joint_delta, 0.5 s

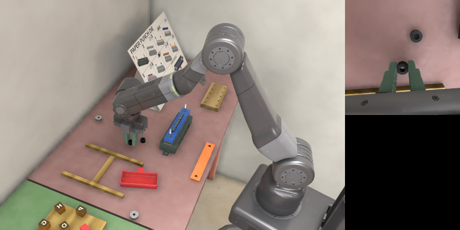R joints -22 45 79 0 55 -81, 588 139 33, 0 0 -100, -97 -23 0, 18. Torso joints 383. Base. Camera 18 801 908, 40 -65 -65, -82 -57 7

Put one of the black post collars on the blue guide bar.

R527345618500539473482 B500500500
